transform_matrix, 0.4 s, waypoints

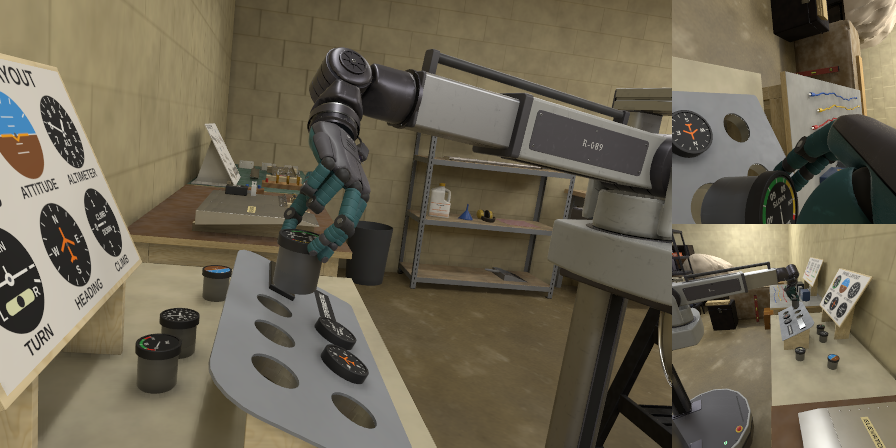R 754 50 242, 54 0 -84, -15 98 -10, 52, tips 15 13 122, 24 80 123, 6 80 122, -8 28 64, -17 31 56. Base. Camera 1009 572 368, -48 -86 -18, -88 47 11
matrix: -0.827 -0.155 0.541 0.754 -0.183 0.983 0.001 0.050 -0.532 -0.098 -0.841 0.242; gripper: 0.052; thumb: 0.015 0.013 0.122; index: 0.024 0.080 0.123; middle: 0.006 0.080 0.122; ring: -0.008 0.028 0.064; little: -0.017 0.031 0.056
base: 0.000 0.000 0.000

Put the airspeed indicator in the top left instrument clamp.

matrix: -0.618 -0.136 0.774 0.792 -0.254 0.967 -0.034 0.166 -0.744 -0.218 -0.632 0.200; gripper: 0.038; thumb: 0.017 0.042 0.115; index: 0.023 0.064 0.121; middle: 0.006 0.064 0.118; little: -0.016 0.031 0.057
